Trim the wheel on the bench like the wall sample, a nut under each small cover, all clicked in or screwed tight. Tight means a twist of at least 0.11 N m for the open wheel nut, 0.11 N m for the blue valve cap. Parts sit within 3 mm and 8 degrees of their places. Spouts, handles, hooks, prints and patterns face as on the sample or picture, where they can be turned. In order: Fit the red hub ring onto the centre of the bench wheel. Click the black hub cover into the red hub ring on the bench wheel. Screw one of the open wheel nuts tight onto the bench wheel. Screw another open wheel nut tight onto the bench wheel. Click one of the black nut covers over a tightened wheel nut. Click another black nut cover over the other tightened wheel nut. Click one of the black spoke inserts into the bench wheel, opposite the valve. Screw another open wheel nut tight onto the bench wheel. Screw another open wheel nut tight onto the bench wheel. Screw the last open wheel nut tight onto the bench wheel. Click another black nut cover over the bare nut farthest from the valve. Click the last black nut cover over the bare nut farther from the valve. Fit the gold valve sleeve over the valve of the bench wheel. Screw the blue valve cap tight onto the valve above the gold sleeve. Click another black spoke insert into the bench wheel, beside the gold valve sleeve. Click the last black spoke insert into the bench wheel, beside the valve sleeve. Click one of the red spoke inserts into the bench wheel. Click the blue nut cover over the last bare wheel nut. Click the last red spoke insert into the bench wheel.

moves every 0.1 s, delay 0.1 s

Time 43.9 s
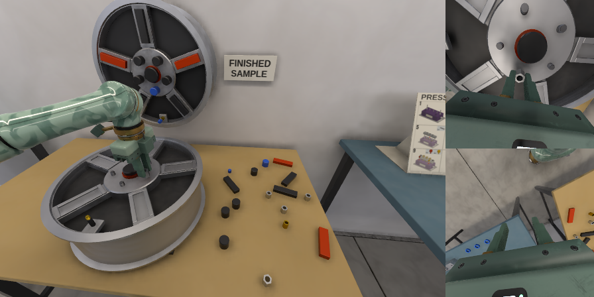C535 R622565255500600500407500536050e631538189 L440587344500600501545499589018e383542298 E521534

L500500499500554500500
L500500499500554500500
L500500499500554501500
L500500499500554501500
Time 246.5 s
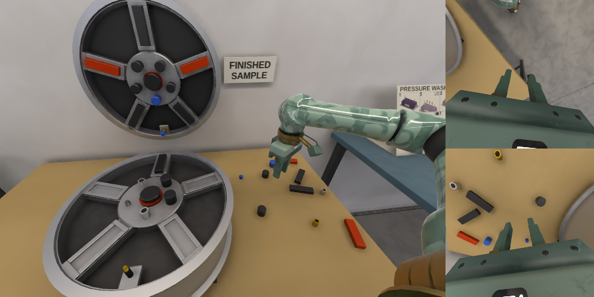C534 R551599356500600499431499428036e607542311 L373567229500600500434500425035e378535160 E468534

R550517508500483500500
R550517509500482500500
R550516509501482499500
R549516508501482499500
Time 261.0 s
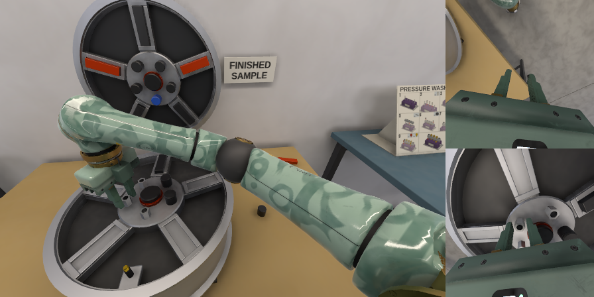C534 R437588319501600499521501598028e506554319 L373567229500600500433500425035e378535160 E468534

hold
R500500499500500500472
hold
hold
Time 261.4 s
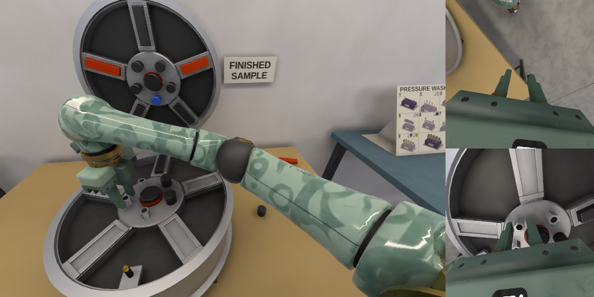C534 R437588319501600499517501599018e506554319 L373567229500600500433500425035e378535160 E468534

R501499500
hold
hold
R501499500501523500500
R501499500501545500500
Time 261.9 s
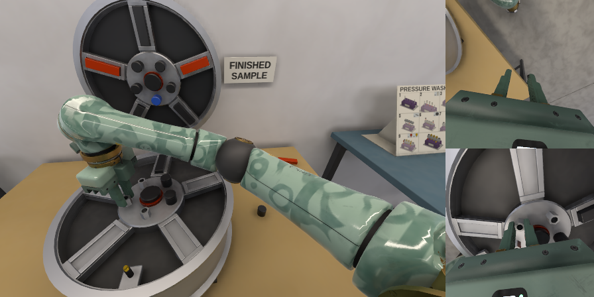C534 R437588319501600499531501595018e506553319 L373567229500600500434500425035e378535160 E468534

R501499500500552500500
R501499500500552500500
R501499500501553500500
R500499500500553499500
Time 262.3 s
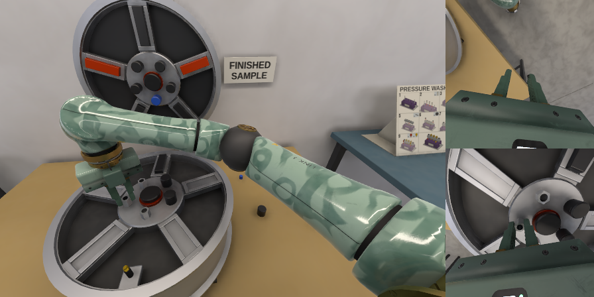C534 R437589319500600499590500544018e508546321 L373567229500600500434500425035e378535160 E468534

R500499500500552500500
R500499500501552500500
R500499500500553499500
R500499500500552500500
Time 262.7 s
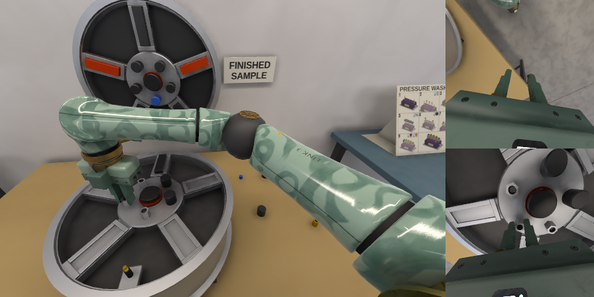C534 R437589319500600499594499466018e509540322 L373567229500600500434500425035e378535160 E468534

R500499500500552500500
R499499500500553499500
R499499500500553499500
R499499500500552500500
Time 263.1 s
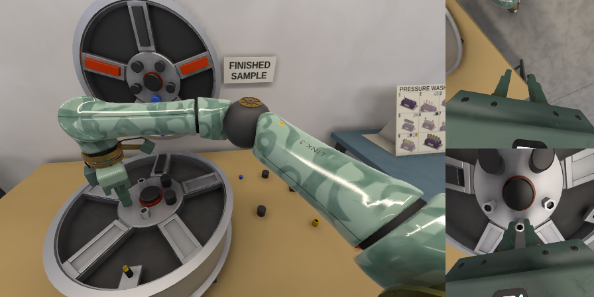C534 R437589319500600499540499409018e509533321 L373567229500600500434500425035e378535160 E468534

R499499500500552500500
R499499501500553500500
R499499501500552500500
R499499501500552500500
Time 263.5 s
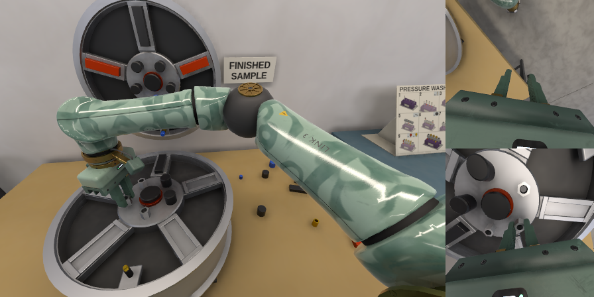C534 R437589319500600499463499407018e509527320 L373567229500600500434500425035e378535160 E468534

R499499501500553500500
R499499501500553499500e494483491
R499499501500552499500
R499499502501552500500e498489494
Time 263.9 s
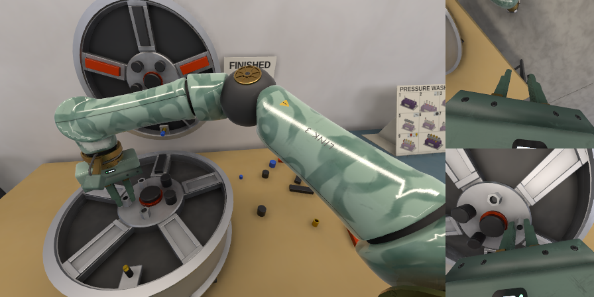C534 R437589319501600499407500463018e508520317 L373567229500600500434500425035e378535160 E468534

R499499502501552500500e499497498
R499499502501553500500
R500499502501553500500
R500499502501548500510
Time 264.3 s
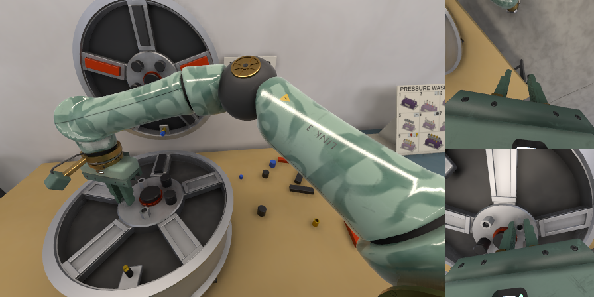C534 R437589319500600499409501542018e507516315 L373567229500600500434500425035e378535160 E468534

R500499502501529499500
R500499501500510499500
hold
hold
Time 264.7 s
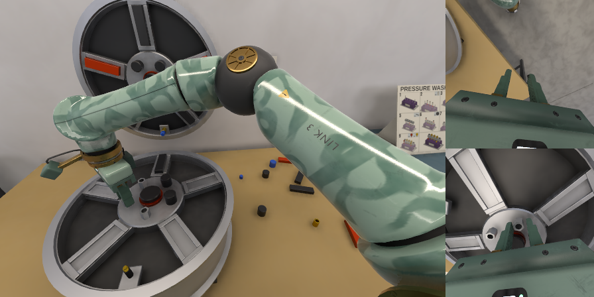C534 R437588319501600499424502564028e506514313 L373567228500600500434500425035e378535160 E468534

hold
hold
R501500500500478500500
R501500500500455501500
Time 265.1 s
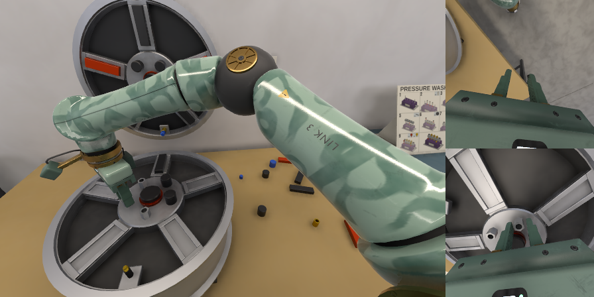C534 R437588319501600499415502553028e507516314 L373567229500600500433500425035e378535160 E468534

R501500500500448501500
R500499499500448500500
R500499499500448500500
R500500500500448500500
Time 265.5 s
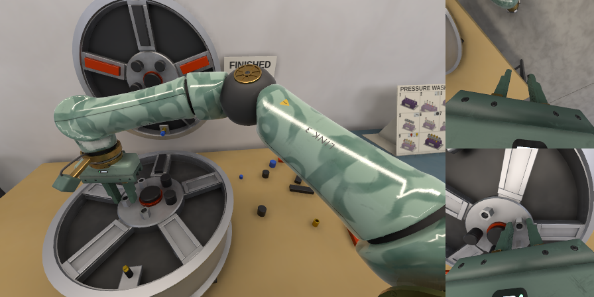C534 R437588319501600499403500476028e509523318 L373567229500600500434500425035e379535160 E468534

R501500500500448500500
R501500500500448500500
R500500499500447500500
R500500499500447500500
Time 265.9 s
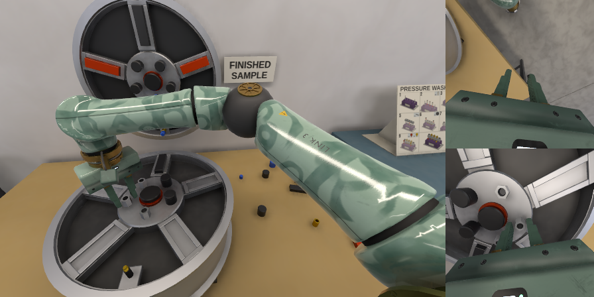C534 R437588319501600499451499413028e509530321 L373567228500600500434500425035e378535160 E468534

R500500500500448500500
R501500500500448500500
R501500500500448501500
R500499499500448501500
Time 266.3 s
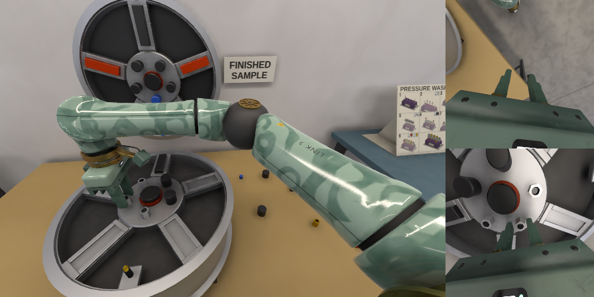C534 R437589319500600499528499404028e509537322 L373567229500600500434500425035e378535160 E468534

R500499499500448500500
R500500499501448500500
R501500500500448500500
R501500500500448500500
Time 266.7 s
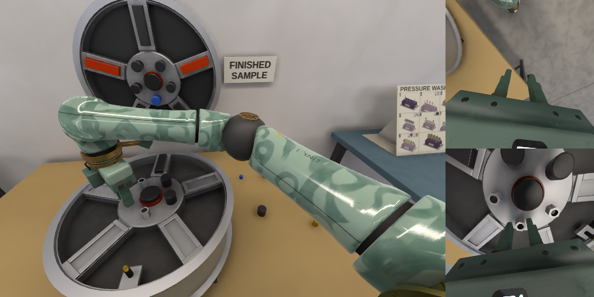C534 R437588319501600499589499454028e508544322 L373567229500600500434500425035e378535160 E468534

R500500499500448500500
R500500499500447500500
R500499499500447501500
R501499500500448501500
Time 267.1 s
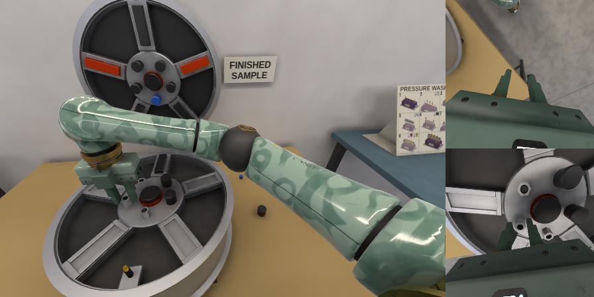C534 R437588319500600499595500532028e507550320 L373567229500600500434500425035e379535160 E468534

R501500500500448500500
R500500499500448500500
R500500499500448500500e498506497
R501500500501452501500e500499501
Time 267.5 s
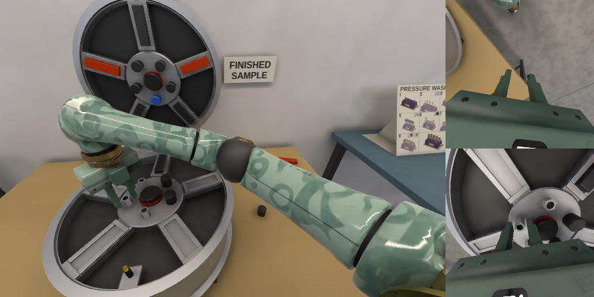C534 R437589319501600499543501590028e506554319 L373567229500600500434500425035e379535160 E468534

R501499500500470501500
R500499500500490500500
hold
R500500499500500500472
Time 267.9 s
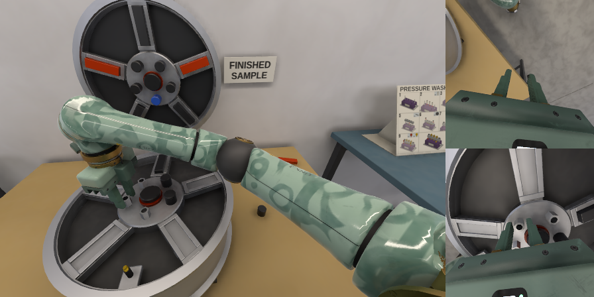C534 R437589319501600499517501599028e506554319 L373567229500600500434500425035e378535160 E468534

hold
R501499500
hold
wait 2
R501499500500523500500
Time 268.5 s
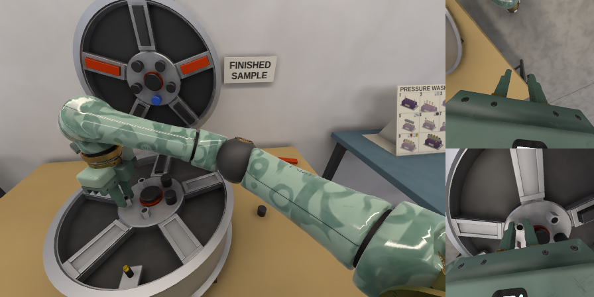C534 R437589319501600499517501599018e506554319 L373567229500600500434500425035e379535160 E468534

R501499500500545500500
R501499500500552500500
R501499500500553499500
R501499500500553499500
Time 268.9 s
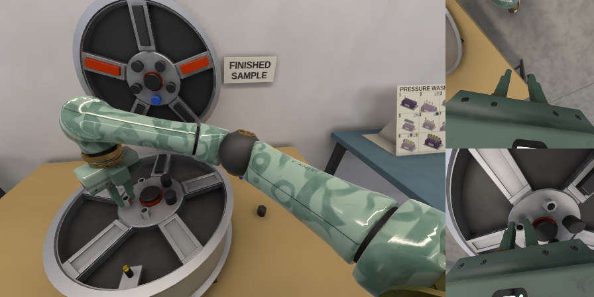C534 R437589319500600499572501569018e508548321 L373567229500600500434500425035e378535160 E468534

R501499500500552500500
R500499499500552500500
R500499499500552499500
R500499499500552499500
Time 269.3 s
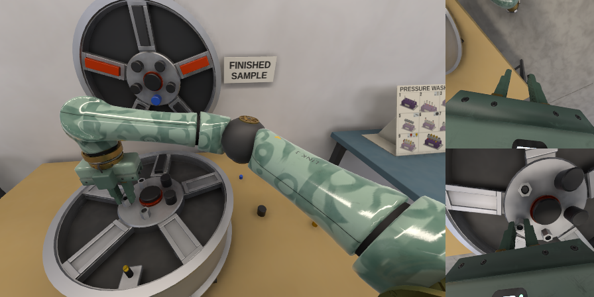C534 R437589319500600499600500496018e509541322 L373567229500600500434500425035e378535160 E468534

R500499500500553500500
R500499500500553500500
R499499500500552499500
R499499500500552500500
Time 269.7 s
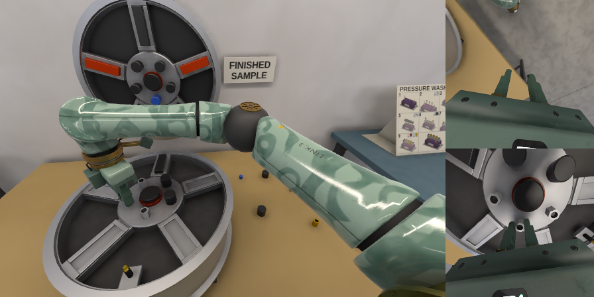C534 R437589319500600499566499425018e509535322 L373567229500600500434500425035e378535160 E468534

R499499500500552500500
R499499500500552500500
R499499500500552500500
R498499501500553500500
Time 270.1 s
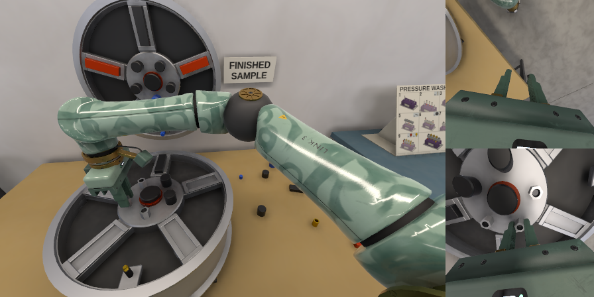C534 R437589319500600499492499400018e509528321 L373567229500600500434500425035e378535160 E468534

R498499501500553500500
R498499501500552500500
R499499501500552500500
R499499502500552500500e495482491
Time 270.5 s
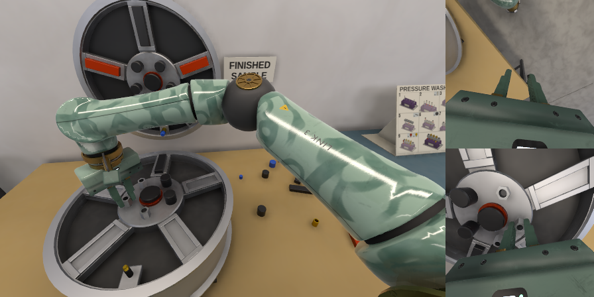C534 R437589319500600499422500437018e508522318 L373567229500600500434500425035e378535160 E468534

R499499502500552500500e497487493
R499499502501552500500e499497498
R499499502501553500500
R500499502501553500500
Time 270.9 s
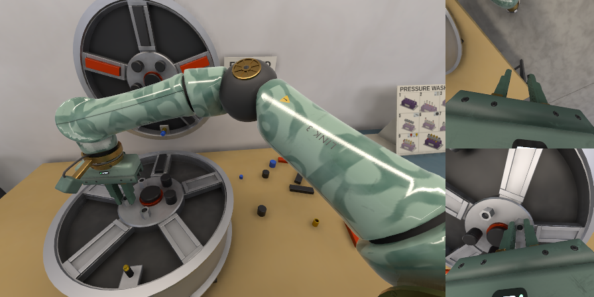C534 R437589318500600499401500512018e508518316 L373566228500600500433500425035e378535160 E468534

R500499502501548499510
R500499502501529499500
R500499501500510500500
hold
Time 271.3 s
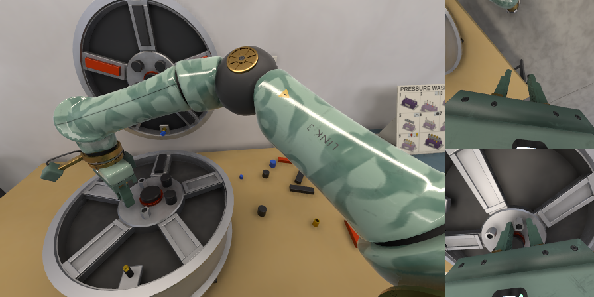C534 R437589319501600499423501564028e507514313 L373567228500600500434500425035e379535160 E468534

hold
hold
hold
hold
R501500499500478500500
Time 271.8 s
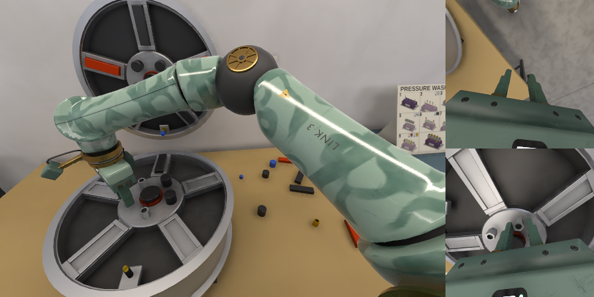C534 R437589319501600499423501564028e507514313 L373567228500600500434500425035e378535160 E468534

R501500499500455500500
R501500500500448500500
R500499500500448500500
R500499500500448500500
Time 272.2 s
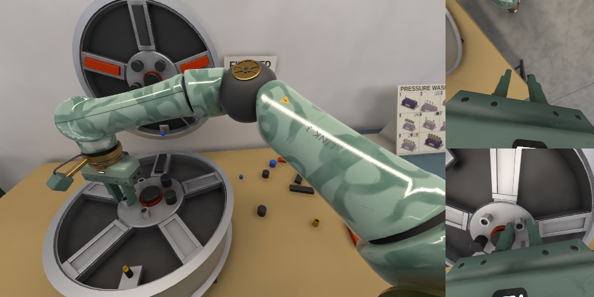C534 R437589319501600499400501496028e508521317 L373567228500600500434500425035e378535160 E468534

R500500499500448500500
R501500499500448500500
R501500500500448500500
R500500500500447500500
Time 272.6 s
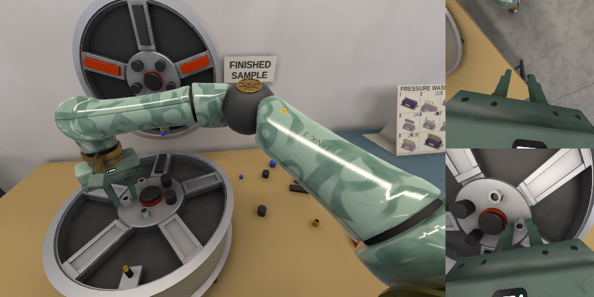C534 R437589319501600499434500425028e509528320 L373567228500600500434500425035e378535160 E468534

R500500499500448500500
R500500499500448500500
R501500500500448500500
R501500500500448500500
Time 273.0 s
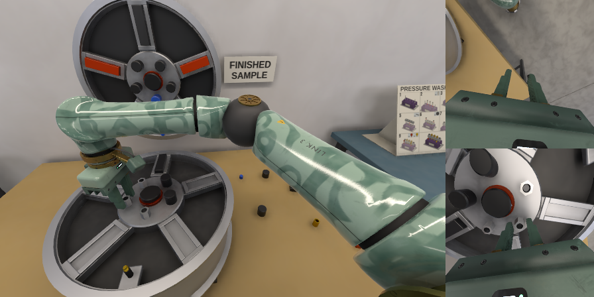C534 R437589319501600499508499400028e509535321 L373567228500600500434500425035e378535160 E468534

R500499499500447500500
R500499499500447500500
R501500500500448500500
R501500500500448501500
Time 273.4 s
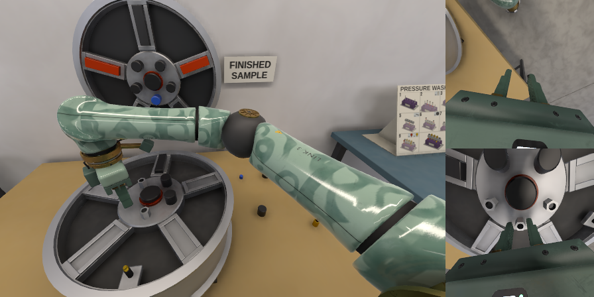C534 R437589319501600499578499437028e509542322 L373567228500600500434500425035e378535160 E468534

R500500499500448501500
R500500499500448500500
R500500499500448500500
R500500500500448500500
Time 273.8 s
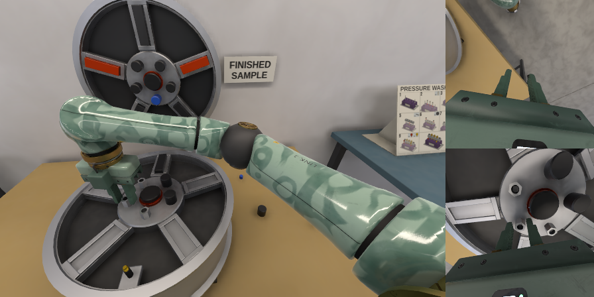C534 R437589319500600499599500512028e508548321 L373567228500600500434500425035e379535160 E468534

R501499500500448500500
R501499500500448500500
R500500499500447501500
R500500499500447501500e498508497
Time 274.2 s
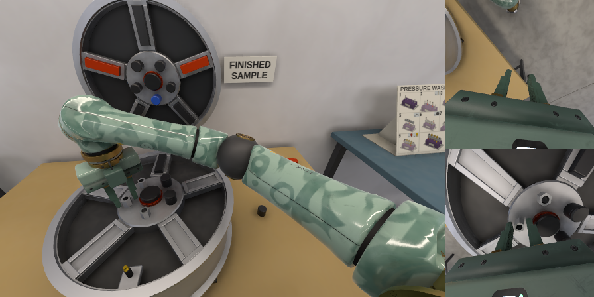C534 R437589319501600499560501580028e506554319 L373567228500600500434500425035e378535160 E468534

R501500500501452500500
R501499500500470500500e500501499
hold
hold
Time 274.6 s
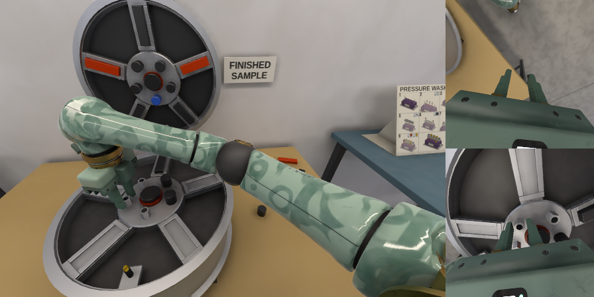C534 R437589319501600499517501599028e506555319 L373567229500600500433500425035e378535160 E468534

R500500499500501500472
hold
hold
hold
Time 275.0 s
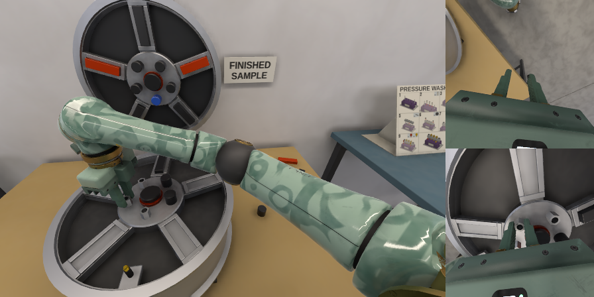C534 R437589319501600499517501598018e506555319 L373567229500600500434500425035e378535160 E468534

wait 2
R501499500501522500500
R501499500501544500500
R501499500500552500500
R501499500500553500500
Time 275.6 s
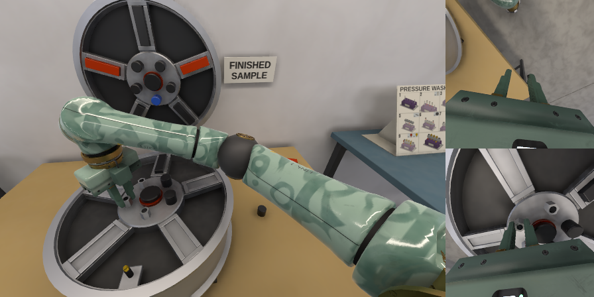C534 R437589319500600499565501576018e507551320 L373567229500600500434500425035e378535160 E468534

R500499500500552499500
R500499500500552499500
R500499500500553500500
R500499500500553500500
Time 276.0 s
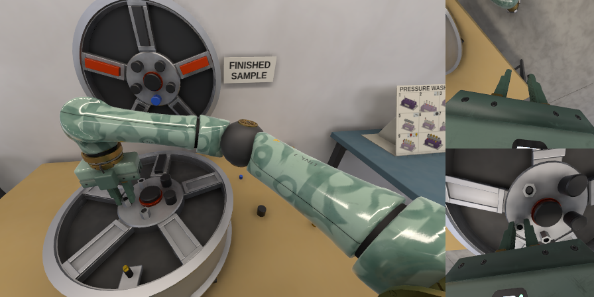C534 R437589319500600499600500505018e508544322 L373567229500600500434500425035e378535160 E468534

R500499500501552499500
R500499500500552499500
R500499500500552500500
R499499500500552500500
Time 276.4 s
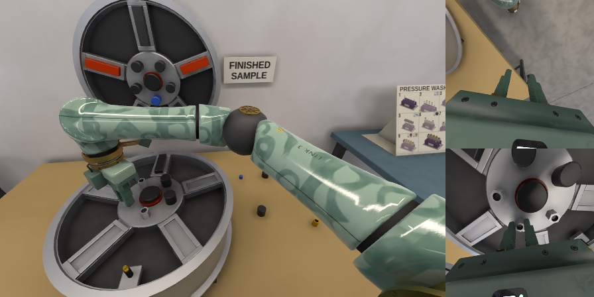C534 R437589319500600499573499432018e509537322 L373567229500600500434500425035e378535160 E468534

R499499500500553500500
R499499500500553500500
R499499500500552500500
R499499501500552499500
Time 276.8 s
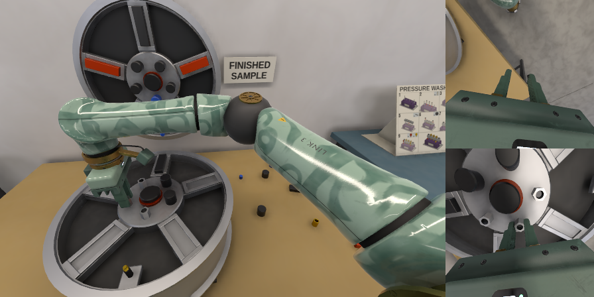C534 R437589319500600499501499400018e509531321 L373567229500600500434500425035e378535160 E468534

R499499501500552499500
R499499501500552500500
R499499501501552500500
R499499501501553500500
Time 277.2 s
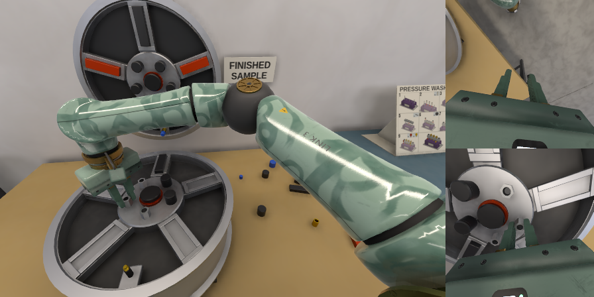C534 R437589319501600499429500429018e509524319 L373567229500600500433500425035e378535160 E468534

R499499501501553500500
R499499502501552500500
R499499502501552500500e497490494
R499499502501552500500e499499499
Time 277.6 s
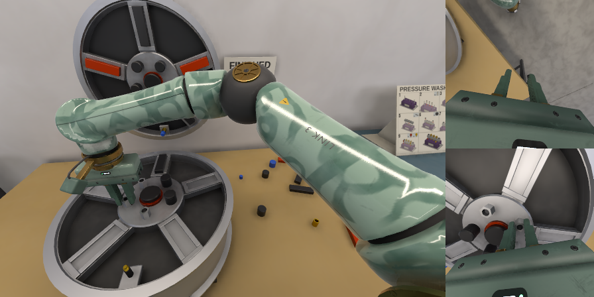C534 R437589319500600499400500502018e508519317 L373567229500600500433500425035e378535160 E468534

R500499502500552500500
R500499502500549500510
R500499502501530499500
R500499502501510499500
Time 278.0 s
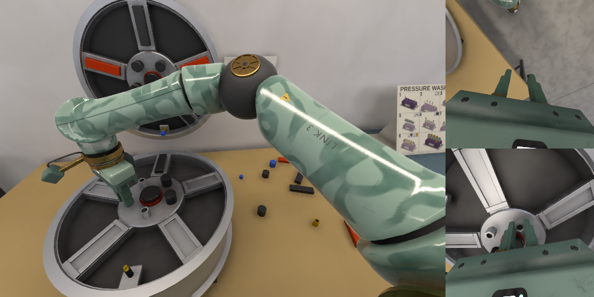C534 R437589319501600499423501563028e507517315 L373567229500600500434500425035e378535160 E468534

R500500499500501500500
hold
hold
hold
R500499500500478500500
